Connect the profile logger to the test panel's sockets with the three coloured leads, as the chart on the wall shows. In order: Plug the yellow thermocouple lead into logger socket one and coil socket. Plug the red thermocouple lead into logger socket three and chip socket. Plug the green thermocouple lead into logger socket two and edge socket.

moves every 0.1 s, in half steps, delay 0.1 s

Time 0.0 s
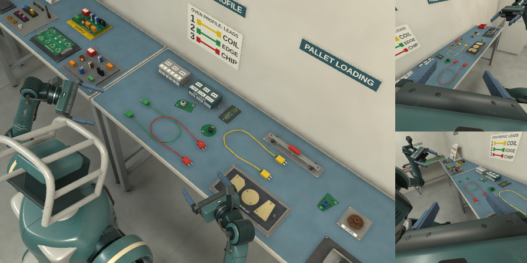C553 R518763403454529584587498549110e530802309 L431757470594534495483534408110e347806470

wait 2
L502500501496500499500
L504498501492500499500
L508498501485502499500e511504506
L510496502480502497500e520508509
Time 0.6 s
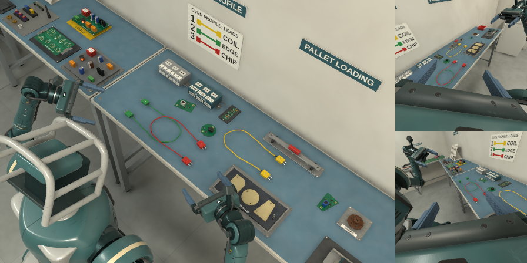C553 R518763403454529584587498549110e530802309 L431756470594534494483530406110e347806470

L515496501474502497500e524512509
L516494502469504497500e524510511
L521492501463506497500e529510513
L525492501458506498500e534512512
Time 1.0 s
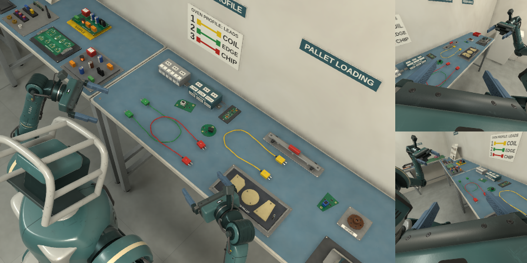C553 R518763403454529584587498549110e530802309 L435755471594530485481511403110e352807472

L531492496453508500500e539510514
L534490493451510501500e544508518
L539488493447512504500e550508520
L544486490446516508500e556504522
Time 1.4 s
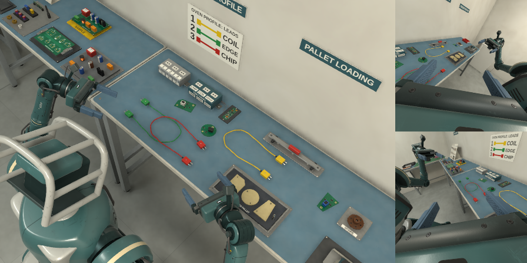C553 R518763403454529584587498549110e530802309 L442753470592522468474472407110e363810476

L550486486445518512500e560500522
L556484480443520516500e564496523
L561482473443522522500e568490525
L565482466444524526500e572484524
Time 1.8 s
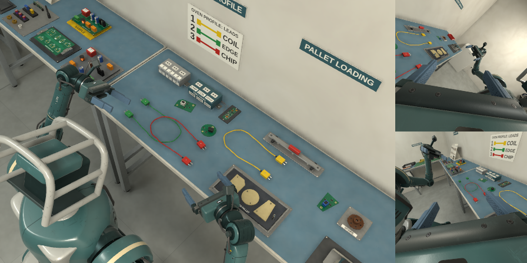C553 R518763403454529584587498549110e530802309 L452750467585515450468439427110e372809480

L570482460446524531500e573480522
L572484454450526537500e575472521
L573484446455526543500
L574486438459524549500
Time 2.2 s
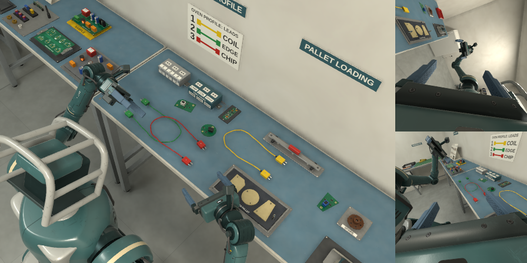C553 R518762403454529584587498549110e530802309 L467747458570512430477411462110e388805484

L574490431463522555500
L574496427468520559500e574444514
L572502424475516563500e568436512
L569510421482512568500e566430507
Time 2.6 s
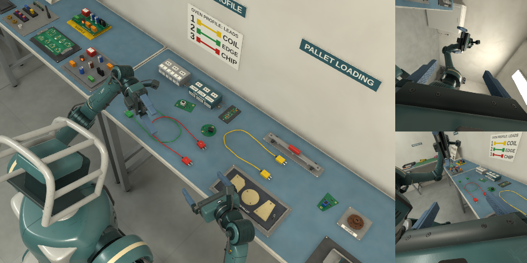C553 R518763403454529584587498549110e530802309 L482745443552518416513402487110e404795488

L567516422487508570500e563426502
L563524425492502569500e559428496
L561532433498494570500e554426492
L555538441503488567500e546422489
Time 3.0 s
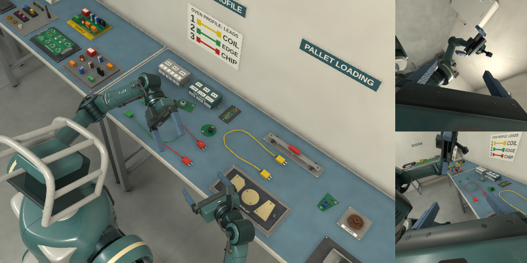C553 R518763403454529584587498549110e530802309 L496749427535533412559419494110e418780488

L552542451508482565500e543418486
L550546463512476562500e534418483
L547548477513472558500e534424478
L544546490514468554500e528426476
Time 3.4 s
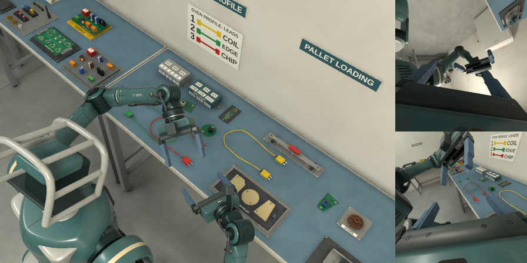C553 R518763403454529584587498549110e530803309 L507758417527553419589455500110e427763485

L538544501518464549500e522426474
L536542511518462543500e517430472
L535534521519460537500e513434471
L531528531519460530500e510438472
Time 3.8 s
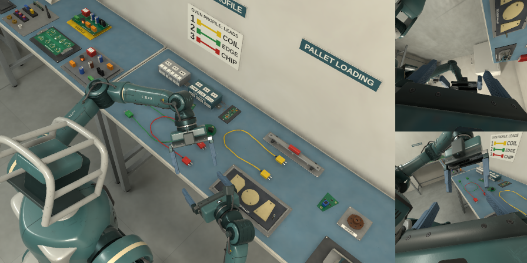C553 R518763403454529584587498549110e530802309 L515767418525570433597486521110e433748479

L527522536518460526500e508446473
L526516539518462521500e506450472
L522512540515464516500e505456474
L518504538514468514500e498460476
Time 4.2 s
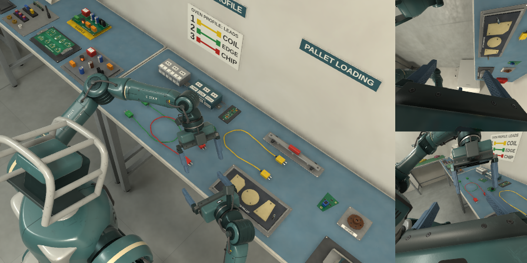C553 R518763403454529584587498549110e530802309 L521772426527583451588499547110e435736473

L515502535511472510500e502466477
L512498532510476508500
L509498527509480505500
L506498519508486503500
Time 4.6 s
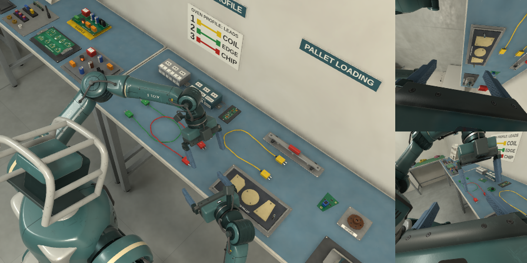C553 R518763403454529584587498549110e530802309 L524772433530588464576501565110e435728468

L504498512504490501500
L502498507
hold
hold
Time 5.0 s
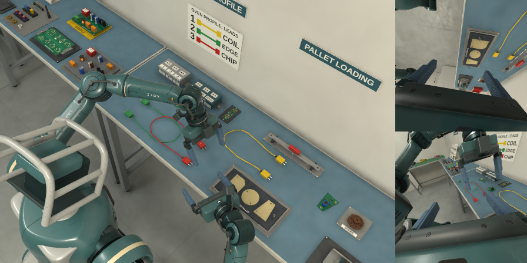C553 R518763403454529584587498549110e530802309 L525771435531589467573500568110e435728467

hold
R507504505495500496460
R514508507486498491460
R523510513478498484460
R532514516473498480460
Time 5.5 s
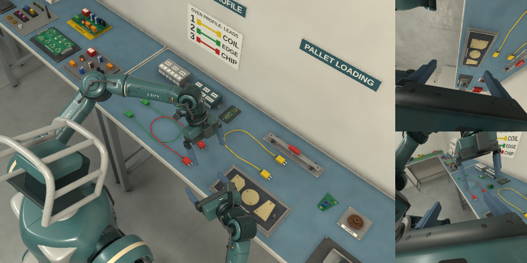C553 R520764404455536581587497550095e532800309 L525771435531589467573500568110e435728467

R536514517470498478460
R537514516470496478460
R538514514470496478466
R539514514470498478500
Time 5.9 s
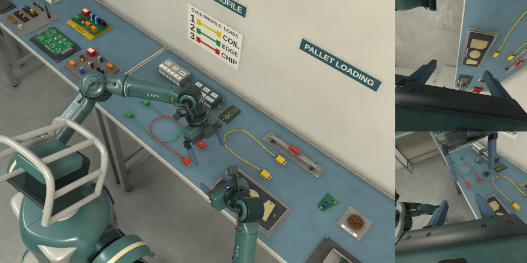C553 R527767407460559570585495553059e539789317 L525771435531589467573500568110e435728467

R539512514470498476500
R540510513470498476500e517450547
R541508511470498478500e514442537
R543506509470498478500e511440534
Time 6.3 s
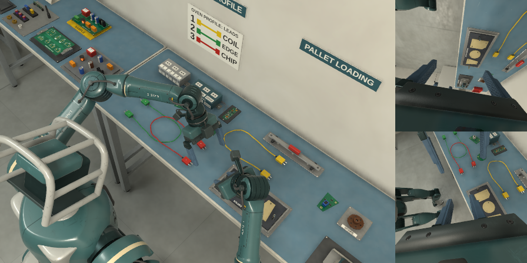C553 R537769410471580552583494556038e544777329 L525771435531589467573500568110e435728467

R543506509470498476500e508442537
R543506509468498476500e505442538
R542504507470498476500e502442537 Le499494496
R544502508470498478500e498444535
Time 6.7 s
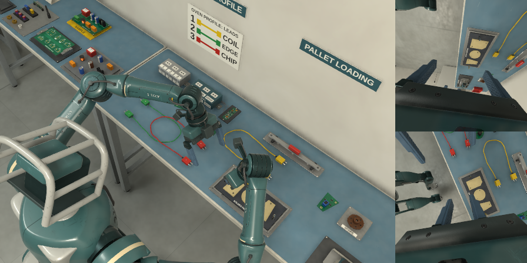C553 R545771412482592534581494559038e545768335 L525772435531589467573500568110e435728467

R544500508470498478500e495446538
R544500508470498476500e492448540
R544498508470498476500e489444536
R545494506470498476500e485436535
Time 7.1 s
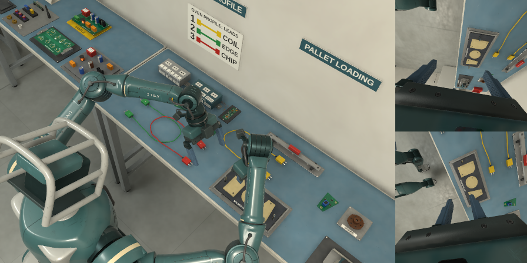C553 R554771413497599513579495562038e544757343 L525772435531589467573500568110e435727467

R547492506470498478500e479436539
R547492506470498478500e475442544
R546492508470496476500e474450548
R546490508470496476500e471456551
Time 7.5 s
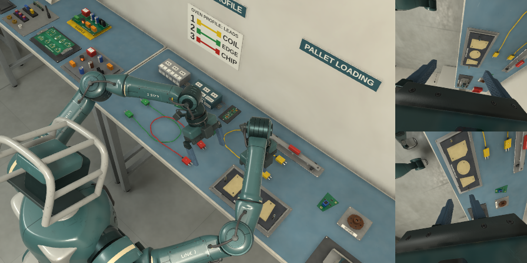C553 R564770415512599490577497564038e540744352 L525772435531589467573500568110e434727467

R546486508470498476500e467464556
R544486508471498479500e466474558
R534488506476498483500e471484549
R524490504483498488500
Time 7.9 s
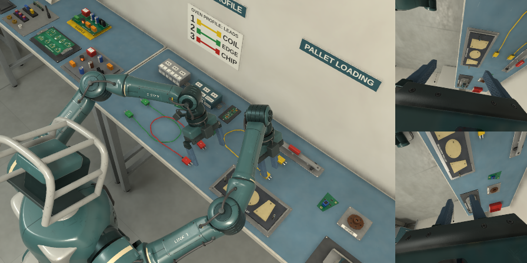C553 R573767416527592470575500566038e534736363 L525771435531589467573500568110e434727467

R512494502492498493500
R504498501
R500500500501500498500
hold
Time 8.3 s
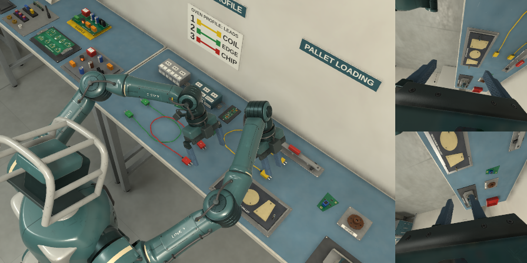C553 R575766417531589465574500567038e531735368 L525771435531589467573500568110e434727467

hold
hold
B506497501
B517491503
L504502501 B531484505
